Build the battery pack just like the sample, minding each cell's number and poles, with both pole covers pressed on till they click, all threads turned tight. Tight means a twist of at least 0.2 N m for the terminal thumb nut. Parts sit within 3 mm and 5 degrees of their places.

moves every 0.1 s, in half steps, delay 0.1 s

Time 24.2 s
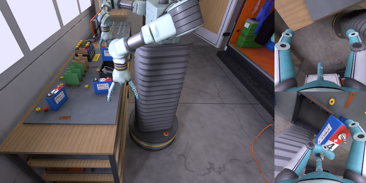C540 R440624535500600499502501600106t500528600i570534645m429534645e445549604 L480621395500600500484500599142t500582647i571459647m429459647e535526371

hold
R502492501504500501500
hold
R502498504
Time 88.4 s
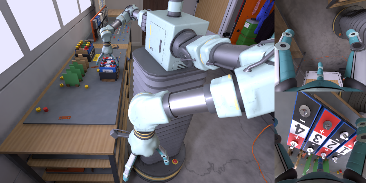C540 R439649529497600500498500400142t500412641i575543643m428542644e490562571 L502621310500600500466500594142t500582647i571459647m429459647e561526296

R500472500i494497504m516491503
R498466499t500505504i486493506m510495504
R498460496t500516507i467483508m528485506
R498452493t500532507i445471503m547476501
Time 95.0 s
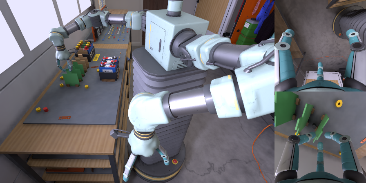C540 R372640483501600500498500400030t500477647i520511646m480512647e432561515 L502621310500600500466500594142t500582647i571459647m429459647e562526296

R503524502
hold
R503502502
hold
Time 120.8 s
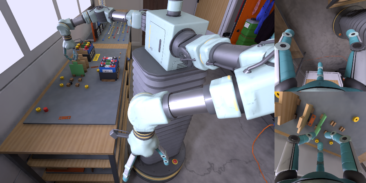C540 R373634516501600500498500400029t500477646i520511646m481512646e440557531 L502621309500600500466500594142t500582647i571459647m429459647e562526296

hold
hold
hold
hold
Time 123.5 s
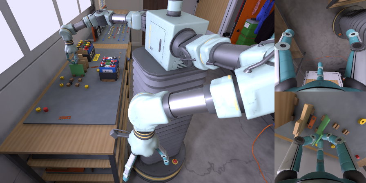C540 R373643518500600500498500400008t500488647i510506647m490506647e440563530 L502621310500600500466500594142t500582647i571459647m429459647e562526296

Ri501500499m505497499
Rt500502499i498498499m502499499
Rt500510496i488493494m510493493
Rt500517491i478488486m519488485
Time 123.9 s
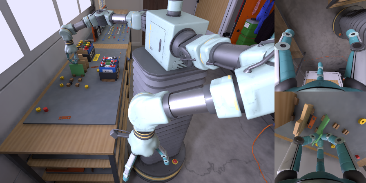C540 R373643518500600500498500400005t500486647i509505646m493505647e440563530 L502621310500600500466500594142t500582647i571459647m429459647e562526296

Rt500522487i474485480m524485479
Rm524486480
hold
R503492500
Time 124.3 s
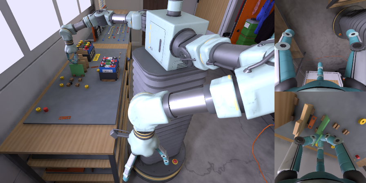C540 R373643518500600500498500400000t500489646i505504645m495504645e440563530 L502621310500600500466500594142t500582647i571459647m429459647e562526296

R503488500m523486481
R503478500
R503468500
R502454501
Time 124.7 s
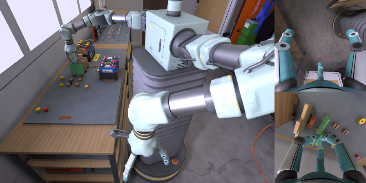C540 R373640518500600500498500400000t500489646i505504645m495504645e440561531 L502621310500600500466500594142t500582647i571459647m429459647e562526296

R503440500
R504414501
R512388502
R528368504503500500500e523422526
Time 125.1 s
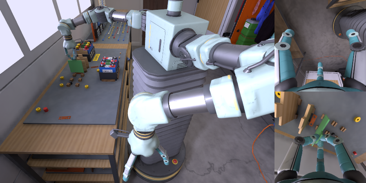C540 R373630518500600500498500400000t500489646i505504645m495504645e441555533 L502621310500600500466500594142t500582647i571459647m429459647e562526296

R549360508504500501500e536422544
R582374516507500501500e558430566
R612396523510500500500
R637430527511500499500
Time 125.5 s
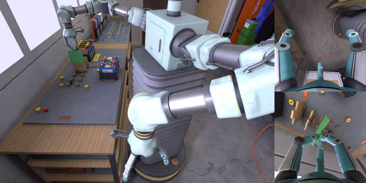C540 R383610520499600503498503400000t500489646i505504645m495504645e450544543 L502621309500600500466500594142t500582647i571459647m429459647e562526296

R652458531512500497500
R658480533512500497500
R659490531514500498500
R660496530514500498500
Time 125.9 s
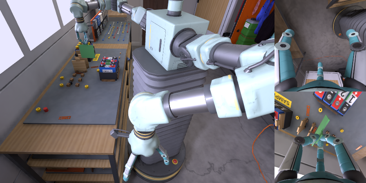C540 R406604525499600510498510400000t500489646i505504645m495504645e466546558 L502621310500600500466500594142t500582647i571459647m429459647e562526296

R660500530514500498500
R656506529512502497500
R643514526512502497500
R612524523510502497500
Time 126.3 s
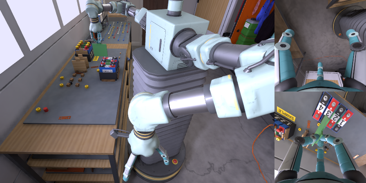C540 R431605530499599517498517401000t500489646i505504645m495504645e482557568 L502621310500600500466500594142t500582647i571459647m429459647e561526296

R579530516507500498500
R545528510504500498500
R522522505
R509512502
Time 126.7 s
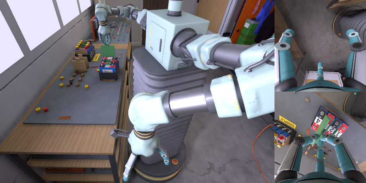C540 R440610532500598520498520402000t500489646i505504645m495504645e489563570 L502621310500600500466500594142t500582647i571459647m429459647e561526296

R504506501
hold
hold
R503498500
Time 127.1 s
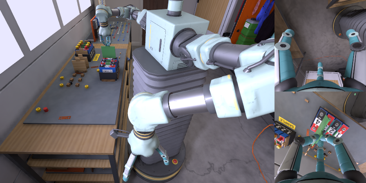C540 R441611532500598520498520402000t500489646i505504645m495504645e489563570 L502621310500600500466500594142t500582647i571459647m429459647e561526296

hold
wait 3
R503500500501500498500
R501504498
R501508496504500498500
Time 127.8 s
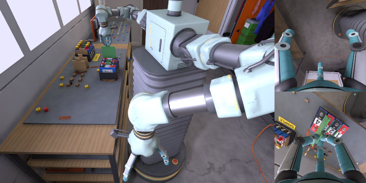C540 R440611532501598520498520402000t500489646i505504645m495504645e488563570 L502621310500600500466500594142t500582647i571459647m429459647e561526296

R501508496
R501510496
R502510497
R502508497
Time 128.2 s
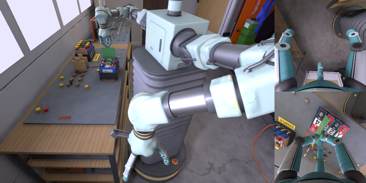C540 R440613531501598522498522402000t500489646i505504645m495504645e487562570 L502621310500600500466500594142t500582647i571459647m429459647e561526296

R502504497
R502502497
R502500497
R503500500496500499500
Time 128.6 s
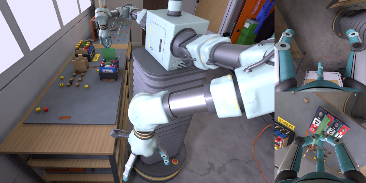C540 R440615530501598522498522402000t500489646i505504645m495504645e487562570 L502621310500600500466500594142t500582647i571459647m429459647e561526296

R503500505493500499500e509500505
R502500514487500500500
R504502521484500500500
R504504524482500501500
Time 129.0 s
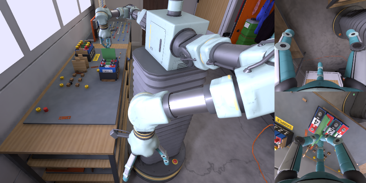C540 R440615532502599516498516401000t500489646i505504645m495504645e490563571 L502621310500600500466500594142t500582647i571459647m429459647e561526296

R503506522483500502500
R502506517
hold
hold
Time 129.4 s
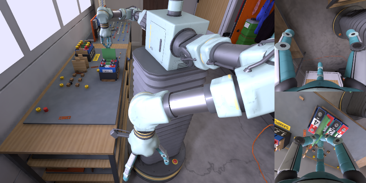C540 R440616534501600509498509400000t500489646i505504645m495504645e495566572 L502621310500600500466500594142t500582647i571459647m429459647e561526296

hold
hold
R504510508496500499500
R504524514490500500500
R504548514488500498500
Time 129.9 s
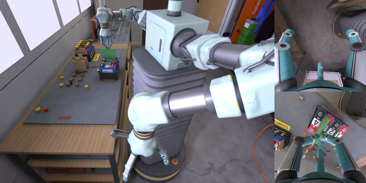C540 R440617535501600508498508400000t500489646i505504645m495504645e496567572 L502621310500600500466500594142t500582647i571459647m429459647e561526296

R503568510
R502580504e506500502
R502586501e499490502
R503582500e490480500
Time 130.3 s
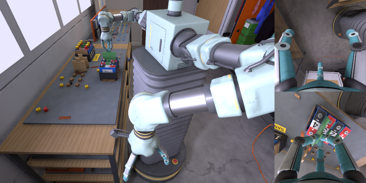C540 R440628536502600504498504400000t500489646i505504645m495504645e498568572 L502621310500600500466500594142t500582647i571459647m429459647e561526296

R503576500e486480499
R503560500e484484498
R503544500e486484499
Re487490497
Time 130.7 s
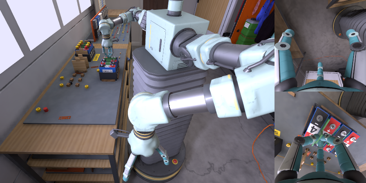C540 R440640536502600504498504400000t500489646i505504645m495504645e496565572 L502621310500600500466500594142t500582647i571459647m429459647e561526296

R503510500
hold
hold
hold
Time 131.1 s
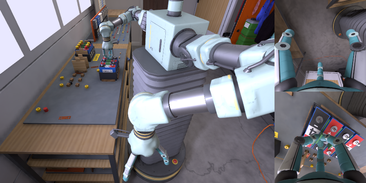C540 R440642536502600504498504400000t500489646i505504645m495504645e496565572 L502621310500600500466500594142t500582647i571459647m429459647e561526296

Rt500515492i482489487m518489487
Rt500505497i493496496m507496496
Rt500499500i501500500m499500500
Rt500498500i502501500m498501500
Rt500497500i503502500m497502500
Rt500497500i503502500m497502500
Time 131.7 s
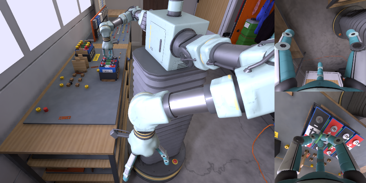C540 R440642536502600504498504400006t500486646i508505646m492505646e496565572 L502621310500600500466500594142t500582647i571459647m429459647e561526296

Rt500487499i512507500m488507500
Rt500489500i513507500m487507500
Rt500493501i511506501
Rt500499501m494503501
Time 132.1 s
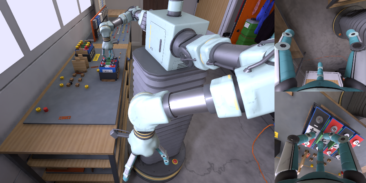C540 R440642536502600504498504400030t500475646i519511646m481511646e496565572 L502621310500600500466500594142t500582647i571459647m429459647e561526296

hold
hold
R502494501i501500500m499500500
R502478501
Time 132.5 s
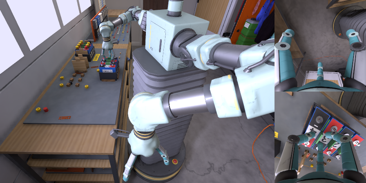C540 R440642536502600504498504400033t500475647i521513647m479513647e496565572 L502621310500600500466500594142t500582647i571459647m429459647e561526296

R500458500
R486436499
R466424498
R426438497499500502500
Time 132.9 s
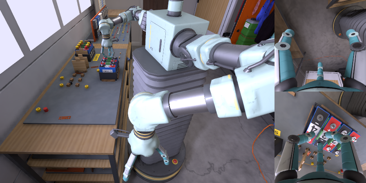C540 R439635536502600504498504400034t500475647i522513647m478513647e496564572 L502621310500600500466500594142t500582647i571459647m429459647e561526296

R391464496
R364488494497500500500
R350502493
R347506494
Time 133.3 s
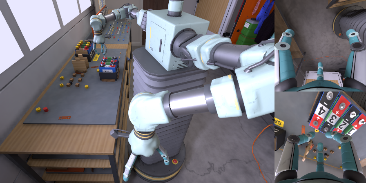C540 R420631536502600502498502400034t500475647i522513647m478513647e480559567 L502621310500600500466500594142t500582647i571459647m429459647e561526296

R347506494498500503500
R348504495
R350504496e377488400
R357504494498500503500
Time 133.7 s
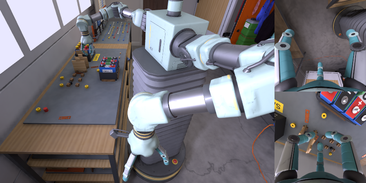C540 R395632535502600501498501400034t500475647i522513647m478513647e460555554 L502621310500600500466500594142t500582647i571459647m429459647e562526296

R368502495
R393502497
R420500498499500504500
R453502498
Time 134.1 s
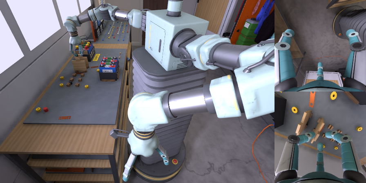C540 R376633534501600500499500400034t500475647i522513647m478513647e444557538 L502621310500600500466500594142t500582647i571459647m429459647e562526296

R479504501
R494506501
R502504501
hold
